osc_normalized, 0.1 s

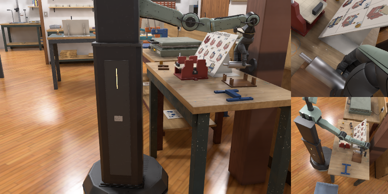R 80 -707 985, -41 -8 -91, 89 19 -42, 32, tips 20 32 148, 30 84 150, 8 83 150, -14 52 68. Base. Camera -1507 -285 1300, 94 9 -32, 10 -100 0

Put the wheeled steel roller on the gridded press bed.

[-0.002, 0.000, 0.051, 0.000, 0.000, 0.000, 0.69, 0.000, 0.000, 0.000, 0.000, 0.000, 0.000, 0.000, 0.000, 0.000, 0.000, 0.000, 0.000, 0.000, 0.000, 0.000]
